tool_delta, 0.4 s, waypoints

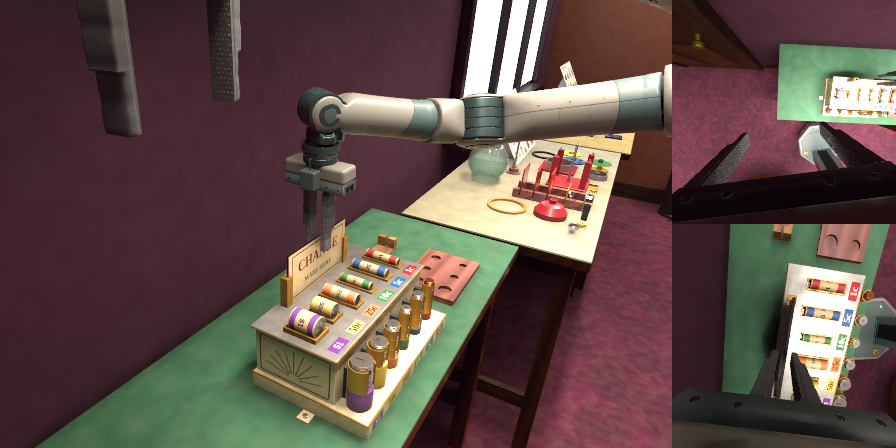R -17 454 880, 0 100 0, 86 0 -51, 24. L -124 89 415, 0 100 0, 34 0 94, 128. Base. Camera 673, 2 43 90, 100 -4 0

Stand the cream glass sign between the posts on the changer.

R500508442500500500544 L500500500 B500500500
